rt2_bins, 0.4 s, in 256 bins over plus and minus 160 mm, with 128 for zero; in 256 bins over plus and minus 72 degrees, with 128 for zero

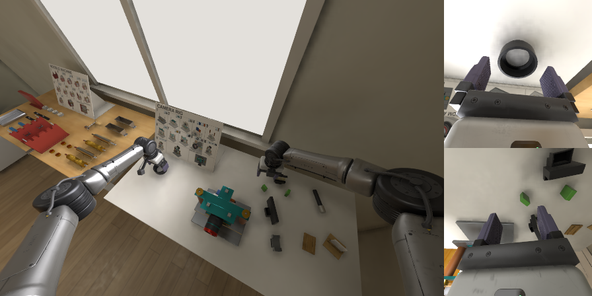R 591 -148 138, 0 0 -100, -4 -100 0, 66. L 596 433 57, 0 0 -100, 27 96 0, 94. Base. Camera 233 12 779, 59 9 -80, 16 -99 0

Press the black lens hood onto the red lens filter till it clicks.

0 128 128 128 128 128 128 75 128 128 105 128 128 128 1 128 128 128
